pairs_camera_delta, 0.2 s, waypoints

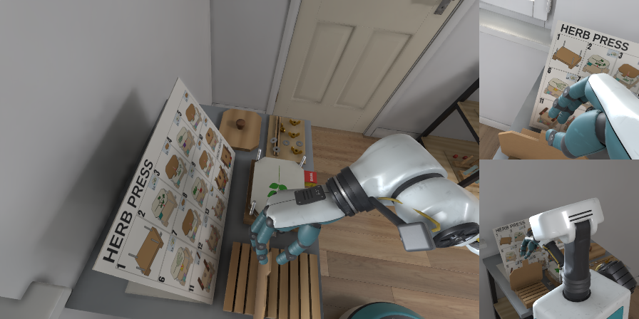R 55 155 383, -26 84 48, -96 -26 -5, 14, tips 15 33 125, 24 62 125, 6 61 126, -10 41 66, -22 39 60. Base. Camera 608, 8 -59 -80

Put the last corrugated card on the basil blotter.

position x=+0 y=+10 z=+13 rotation rx=+0.2 ry=+0.0 rz=-0.1 grip=-1 thumb thumb_x=+0 thumb_y=+0 thumb_z=+0 index index_x=+0 index_y=+1 index_z=+0 middle middle_x=+0 middle_y=+0 middle_z=+0 ring ring_x=+0 ring_y=+0 ring_z=+0 little little_x=+1 little_y=+0 little_z=-1 | base forward=+0 left=+0 turn_left=+0.0
